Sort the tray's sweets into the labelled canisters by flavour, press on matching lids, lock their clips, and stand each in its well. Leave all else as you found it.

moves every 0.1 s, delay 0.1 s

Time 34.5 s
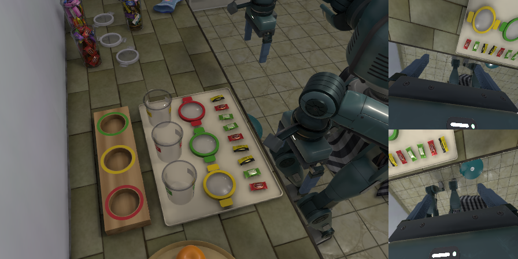C550 R547648455499600500473500596110e559604528 L553645343499600500472500596110e619600309

hold
B500500497
B501500488
B502501477
B503502465
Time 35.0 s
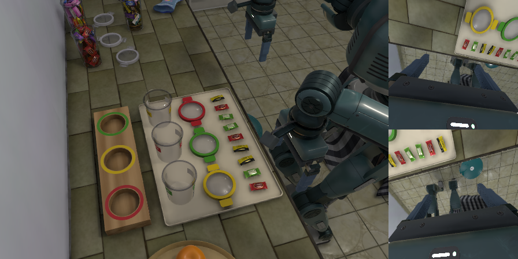C550 R548648459499600500477500597110e562604531 L549645346499600500476499597110e614601310

B504502455
B505502446
B506502438
B507503431
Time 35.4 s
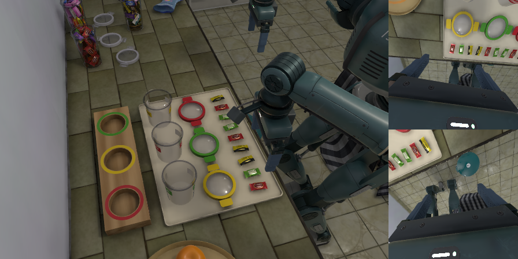C550 R551648473499600500493500600110e577604542 L535645362499600500492500600110e593600316

B507503427
B507503424
B507503423
B507503424
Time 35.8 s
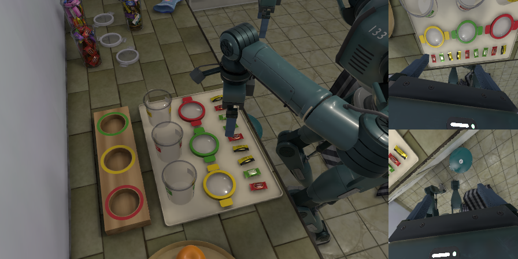C550 R560648493499600500516500599110e601604554 L519645388500600500515500599110e565600330

B507503426
B507503430
B506502436
B505502444
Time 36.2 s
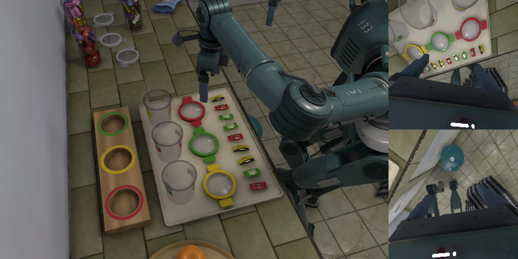C550 R572648509499600501536500593110e625604560 L509645416500600500536500593110e542600348

B505502453
B504502463
B502501473
B501500484
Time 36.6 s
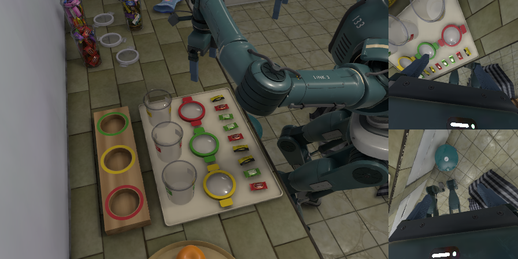C550 R580648516499600501547500588110e639604561 L506645431500600500546500589110e531600361

hold
hold
hold
hold
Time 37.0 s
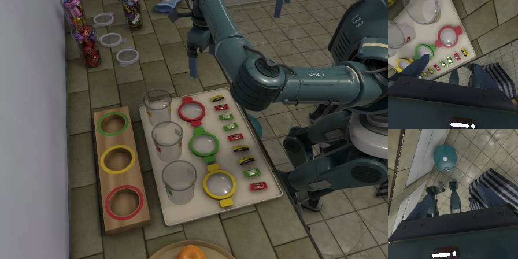C550 R581648517499600501548500588110e640604561 L507645433500600501547500588110e530600362

hold
hold
L505512500500494500460
L510524500500487500460
L512531500500483500460
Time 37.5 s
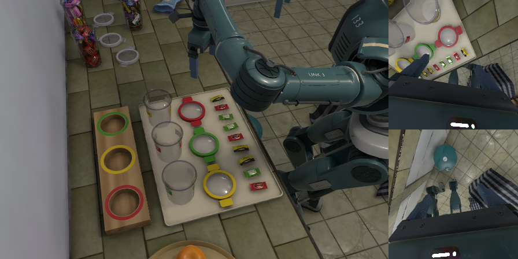C550 R581648517499600501548500588110e640604561 L508648433500600501542500591103e530602361

L513533501500482500460
L514535501500482500460
L515535500500482500460
L515535500500481500460e499508498
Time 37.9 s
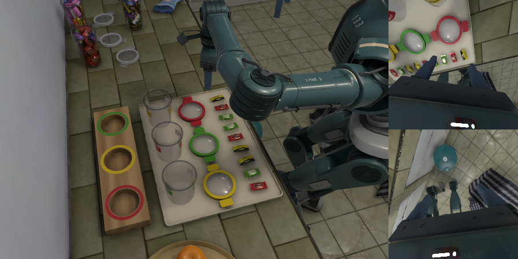C550 R581648517499600501548500588110e640604561 L514663433500600500516500599067e529608359

L514534500500481500500
L514534501500482500500
L514533501500482499500
L512528500500485500500
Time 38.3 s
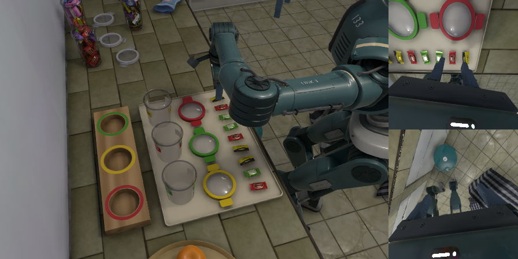C550 R581648517499600501548500588110e640604561 L520678433500600500487500599032e528612360

L509521500500489500500
L504511500500494500500
hold
L500500500
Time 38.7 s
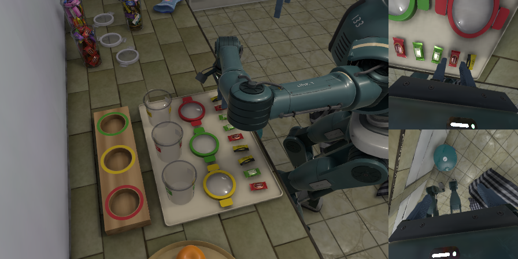C550 R581648517499600501548500588110e640604561 L523686433500600500474500596032e528614360

hold
L500500500500500500503
L500502500
L500505500
L500506500
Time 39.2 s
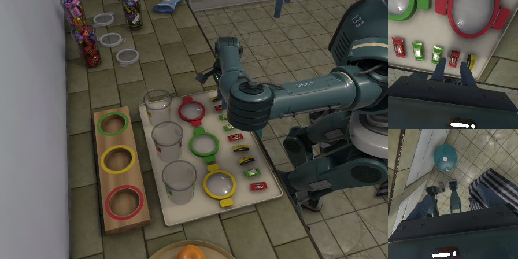C550 R581648517499600501548500588110e640604561 L523687433500600500473500596035e528615361

L500506500
L500505500
L499505500
L499506500500499500500
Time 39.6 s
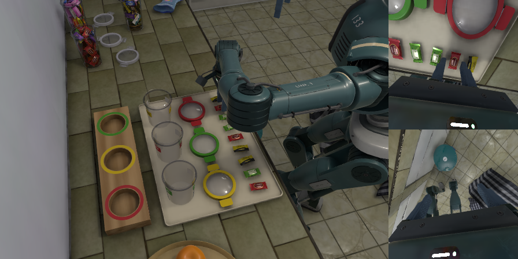C550 R581648517499600501548500588110e640604561 L523689433500600500473500596035e528616361

L500506500
L500506500
L500506500
L500505500
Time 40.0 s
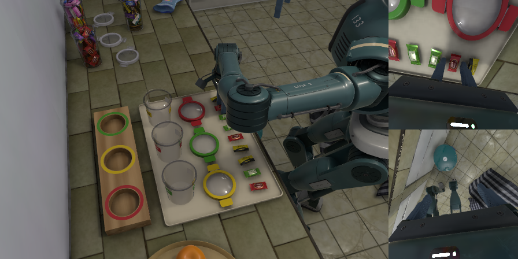C550 R581648517499600501548500588110e640604561 L523692433500600500473500596035e527617361

L500505500
L500506500
L500500500
hold
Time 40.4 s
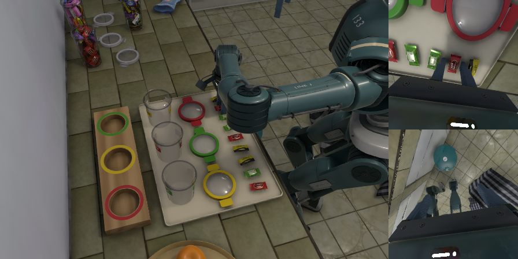C550 R581648517499600501548500588110e640604561 L523692433500600500473500596035e527617361

hold
hold
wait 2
L500500500500500500482
hold
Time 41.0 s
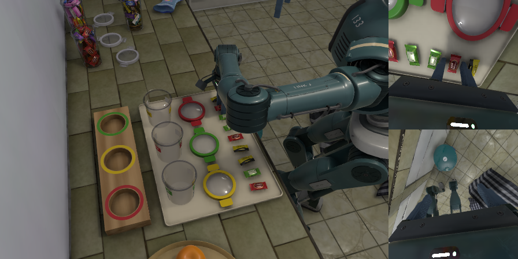C550 R581648517499600501548500588110e640604561 L523692433500600500473500596035e527617361

hold
hold
hold
L500500499500500500492
L499493499
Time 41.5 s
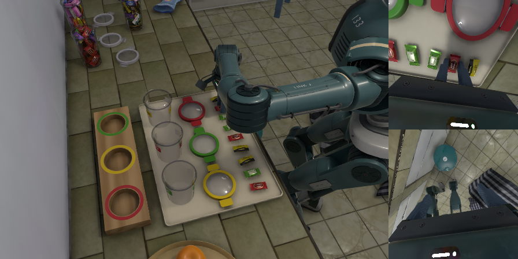C550 R581648517499600501548500588110e640604561 L523692433500600500473500596022e527617361

L498481499
L494470493
L485465484
L478466475
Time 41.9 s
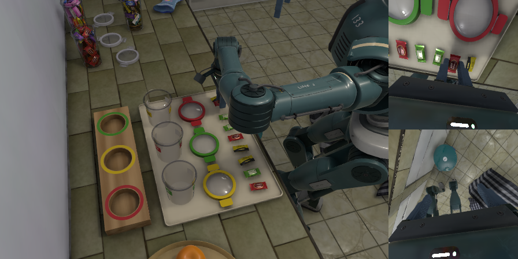C550 R581648517499600501548500588110e640604561 L520681430500600500473500596022e530613356

L473469470
L471473468500501500500
L470475467
L469478466e511496483
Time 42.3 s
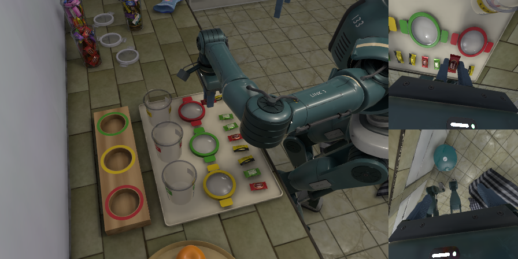C550 R581648517499600501548500588110e640604561 L507668416500600500474500596022e535612346

L467482465e509496487
L467486464500501500500e507499490
L466491463e506502491
L467495463e504501494
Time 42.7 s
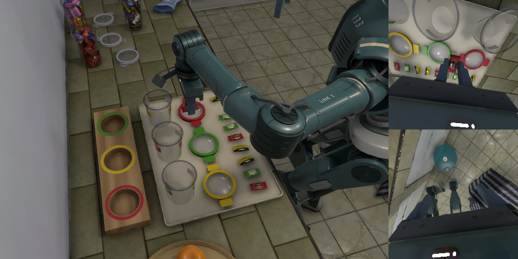C550 R581648517499600501548500588110e640604561 L493662400500600501475499597022e539611341

L469498466
L474499472
L482499479
L489500488
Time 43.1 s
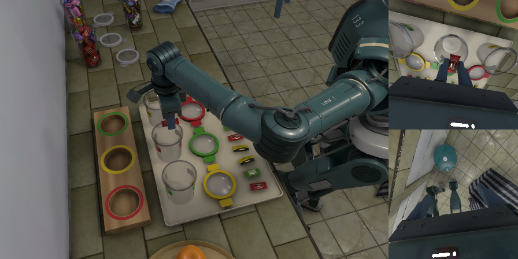C550 R581648517499600501548500588110e640604561 L482661388500600501475499597022e539612340

hold
L499500500500501500500
hold
hold
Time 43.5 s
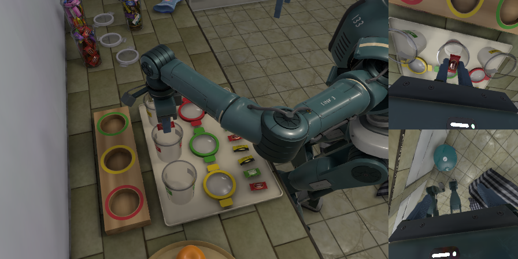C550 R581648517499600501548500588110e640604561 L480661387500600501475499597022e539612340

L500510500
L501521500
L501531499
L501536500
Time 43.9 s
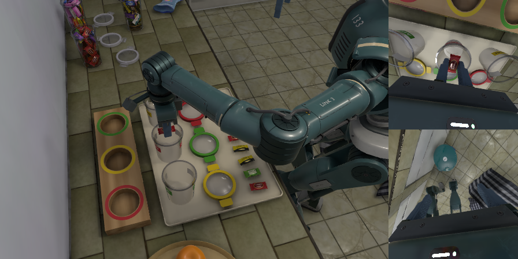C550 R581648517499600501548500588110e640604561 L481669386500600501475500597022e539614339

L501536500
L500531500
L500523500
L501516500
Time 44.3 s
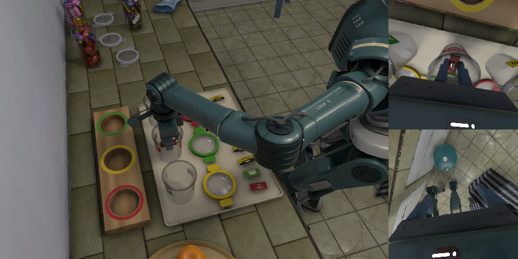C550 R581648517499600501548500588110e640604561 L481683386500600501475499597022e539618340

L501508500
hold
hold
L500500500500500500510
L500500500500500500509
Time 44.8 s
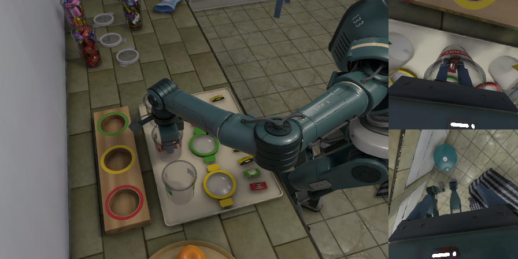C550 R581648517499600501548500588110e640604561 L481685386500600501475499597022e539618339

hold
hold
L500497500
L499486500
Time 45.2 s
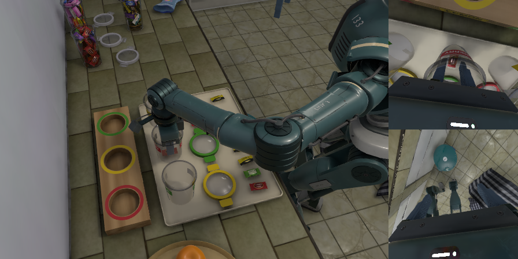C550 R581648517499600501548500588110e640604561 L481685386500600501475499597031e539618339

L500471500e500490500
L501458501e502486499
L504452502
L519460505
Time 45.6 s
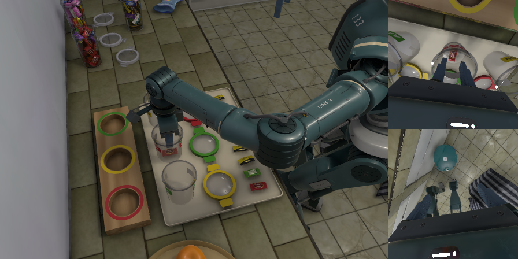C550 R581648517499600501548500588110e640604561 L481671387500600501475499597031e540614339

L535473510
L546491512499499500500
L550506514
L550518514
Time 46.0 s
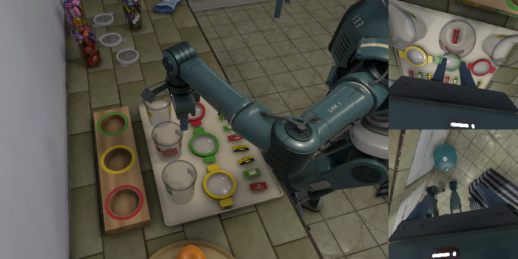C550 R581648517499600501548500588110e640604561 L497662391499600500475500597031e546614332

L548526513
L545532512500499499500
L541535512
L538535511
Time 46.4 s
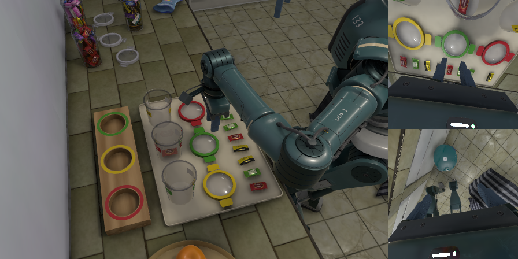C550 R581648517499600501548500588110e640604561 L517673397499600500474500597031e549618328

L535532510
L527524507
L518516505
L510508502
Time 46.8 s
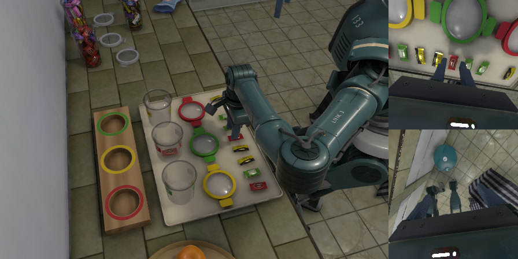C550 R581648517499600501548500588110e640604561 L530685400500600500474500596031e549620329

hold
L500500500
hold
hold
hold
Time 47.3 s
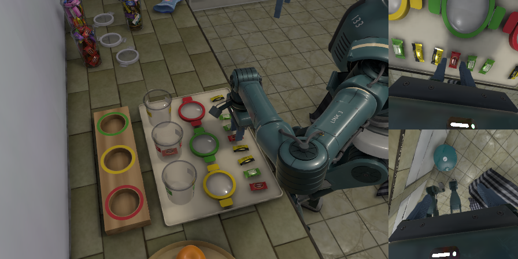C550 R581648517499600501548500588110e640604561 L532687401500600500474500596031e549620328

L500505501500499500504e499497502
L500511501
L501512500
L501510500
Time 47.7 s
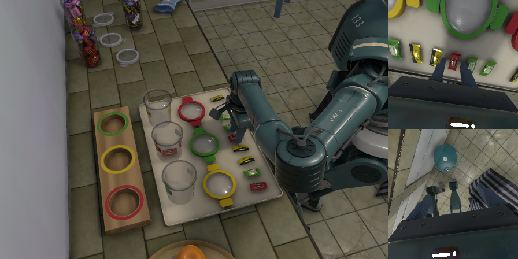C550 R581648517499600501548500588110e640604561 L532690401500600500473500596035e548620329

hold
L500502500
hold
hold
L500500500500499500482
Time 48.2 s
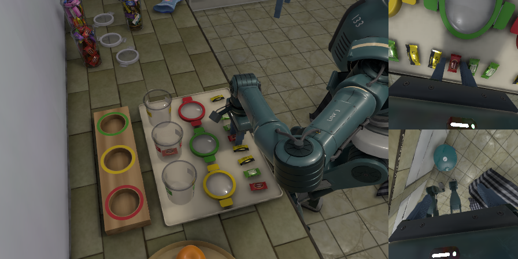C550 R581648517499600501548500588110e640604561 L532692401500600500473500596035e548620329

hold
hold
hold
hold
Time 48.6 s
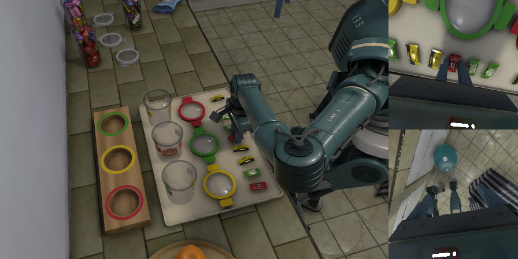C550 R581648517499600501548500588110e640604561 L532692401500600500472500596023e548620329

hold
L500498500500500500492
L499487500
L495474499
L484465496500501500500
L473463492
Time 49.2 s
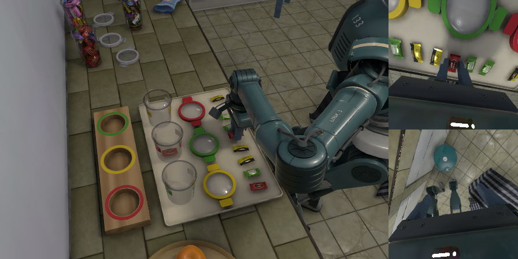C550 R581648517499600501548500588110e640604561 L530684400500600500472500596023e549619328

L465465490
L460469489
L457473488499501500500
L454477487
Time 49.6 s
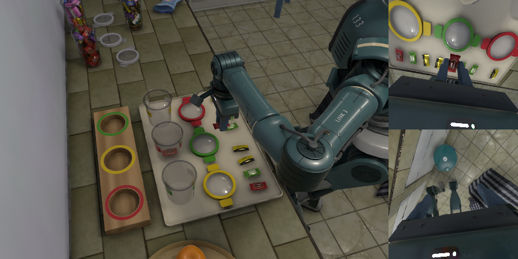C550 R581648517499600501548500588110e640604561 L515669396500600500473500596022e548616329

L452482487500501500500e490490511
L452486487
L453491487500501501500
L457497488
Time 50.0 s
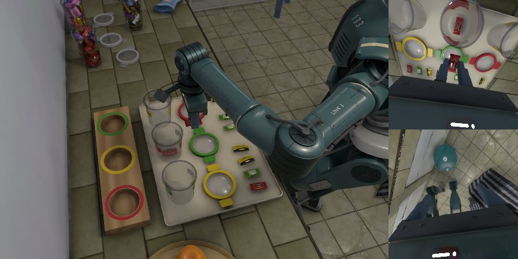C550 R581648517499600501548500588110e640604561 L494661390501600500475500597022e543613335

L467500490
L478500493
L489500497
L496501499
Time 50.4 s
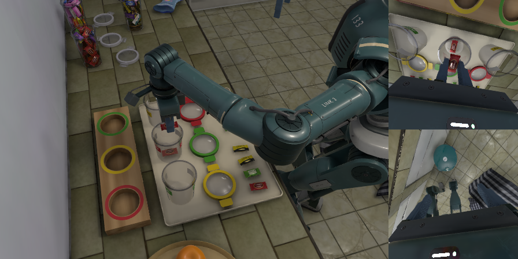C550 R581648517499600501548500588110e640604561 L481661386501600500475500597022e539612340

L499501500
hold
L500502500
L500510500
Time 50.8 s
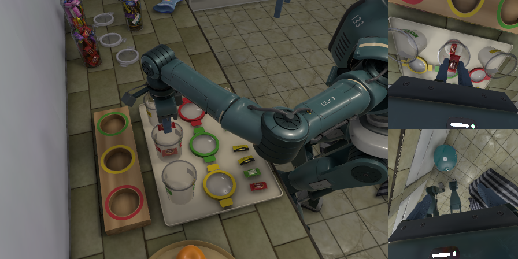C550 R581648517499600501548500588110e640604561 L481661386500600500475500597022e539612340

L500520500
L500530500
L501537500
L501536500
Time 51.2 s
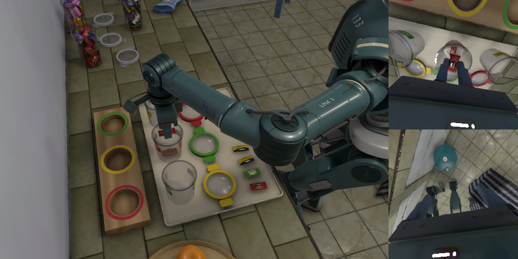C550 R581648517499600501548500588110e640604561 L481671386500600500475500597022e539615339

L500531500
L500523500e498503502
L500516500e500499501
L500508500e499500501
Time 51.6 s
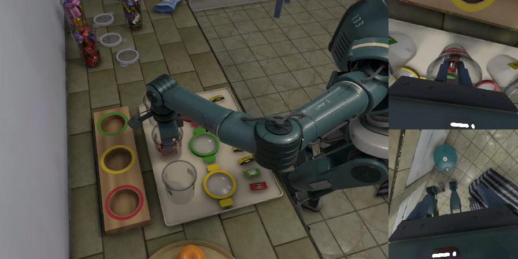C550 R581648517499600501548500588110e640604561 L481684386500600500475500597022e539617340

hold
hold
hold
L500500500500500500510
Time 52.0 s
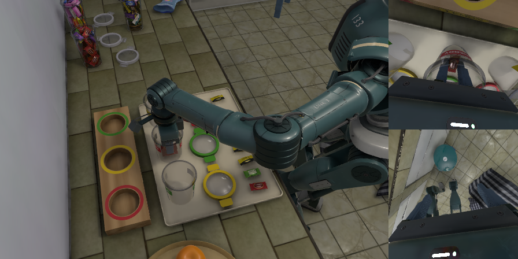C550 R581648517499600501548500588110e640604561 L481685386500600500475500597022e539617340

L500500500500500500509
hold
hold
L500497500
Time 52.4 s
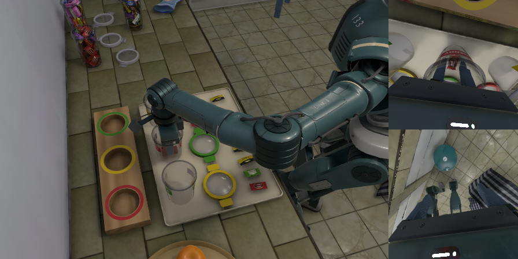C550 R581648517499600501548500588110e640604561 L481685386500600500475500597031e539617340

L500485500
L500471500
L501457500
L505451501
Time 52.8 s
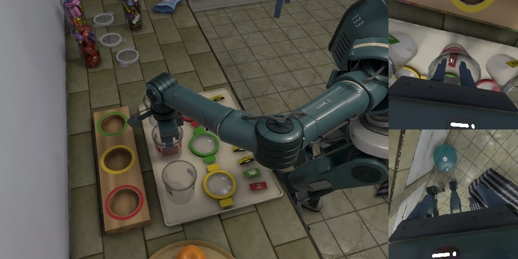C550 R581648517499600501548500588110e640604561 L481676386500600500475500597031e539615339

L521460502500501500500
L538475503500502500500
L549492503499502500500
L553506503499502499500
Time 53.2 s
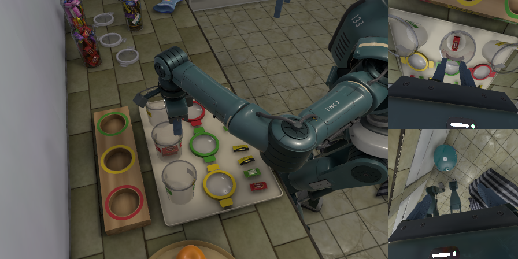C550 R581648517499600501548500588110e640604561 L492661387499600500477500597031e546614332

L552518503500502499500
L550526504501502499500
L547532503500502499500
L544535503500503499500
